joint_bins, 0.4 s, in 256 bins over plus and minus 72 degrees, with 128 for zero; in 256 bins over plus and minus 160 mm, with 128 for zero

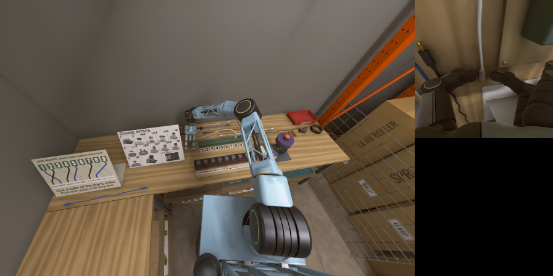R joints 1 86 55 70 124 -58 47, 730 405 12, -19 15 -97, -98 -14 17, 25, tips 0 -25 157, 30 125 157, 0 23 160, -30 124 157. Torso joints 660. Base. Head 3 53. Camera 14 208 1003, 60 3 -80, 5 -100 0

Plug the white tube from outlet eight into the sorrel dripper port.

131 124 124 137 125 144 151 42 128 128 128 128 128 128 128 128 128 128 128 128 128 128 128 128 128 128
